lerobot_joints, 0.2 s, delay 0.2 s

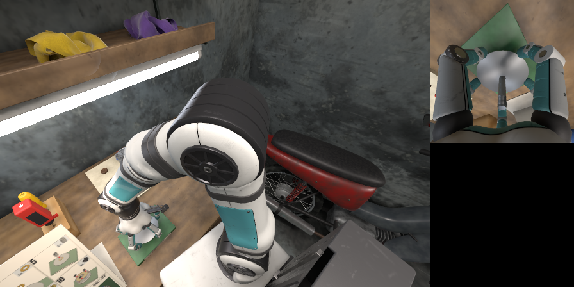R joints -36 5 137 0 38 -66, 343 211 52, 0 0 -100, -22 98 0, 94, tips 0 -55 147, 52 -18 147, 33 45 146, -33 45 147, -52 -17 147. Torso joints 632. Base. Camera 5 138 731, 56 -43 -71, -61 -79 0
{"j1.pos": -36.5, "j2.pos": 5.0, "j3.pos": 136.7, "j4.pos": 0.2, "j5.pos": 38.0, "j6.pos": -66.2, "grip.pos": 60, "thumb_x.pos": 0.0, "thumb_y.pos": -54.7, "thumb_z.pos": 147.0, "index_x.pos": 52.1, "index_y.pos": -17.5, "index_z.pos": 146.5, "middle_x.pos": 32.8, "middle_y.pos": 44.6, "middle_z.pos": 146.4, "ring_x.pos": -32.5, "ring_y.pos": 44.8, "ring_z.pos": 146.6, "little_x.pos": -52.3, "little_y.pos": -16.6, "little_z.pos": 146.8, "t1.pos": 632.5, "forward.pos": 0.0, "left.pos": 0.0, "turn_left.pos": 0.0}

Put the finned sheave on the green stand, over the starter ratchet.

{"j1.pos": -36.5, "j2.pos": 5.1, "j3.pos": 136.8, "j4.pos": 0.2, "j5.pos": 37.8, "j6.pos": -66.1, "grip.pos": 100, "thumb_x.pos": 0.0, "thumb_y.pos": -89.3, "thumb_z.pos": 147.0, "index_x.pos": 110.4, "index_y.pos": -35.8, "index_z.pos": 131.4, "middle_x.pos": 52.5, "middle_y.pos": 72.9, "middle_z.pos": 146.5, "ring_x.pos": -50.6, "ring_y.pos": 70.3, "ring_z.pos": 147.5, "little_x.pos": -106.6, "little_y.pos": -34.5, "little_z.pos": 134.6, "t1.pos": 632.4, "forward.pos": 0.0, "left.pos": 0.1, "turn_left.pos": 0.0}
